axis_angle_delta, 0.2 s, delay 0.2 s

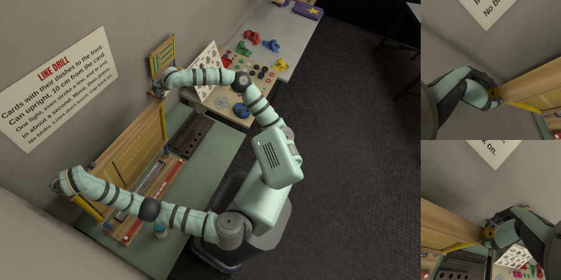R 614 -125 625, -1 1 -100, 96 -29 -1, 21, tips 13 23 104, 20 55 104, 5 58 104. L 584 432 626, 0 0 -100, -92 -39 0, 22, tips 14 -22 104, 20 -56 105, 5 -57 105. Base. Camera 65 466 1481, 21 -51 -84, -85 -52 10

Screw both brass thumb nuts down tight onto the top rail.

right position: 0.3 0.2 0.1; rotation: -0.02 -0.01 -1.00 27.9; gripper: 1.9; thumb: 0.0 -0.1 -0.1; index: 0.0 0.0 0.0; middle: 0.0 0.1 0.0
left position: 0.3 0.3 0.0; rotation: -0.02 0.00 -1.00 27.6; gripper: 2.1; thumb: 0.0 0.1 0.0; index: -0.1 -0.1 0.0; middle: 0.1 0.0 0.0
base: 0.0 0.0 0.0
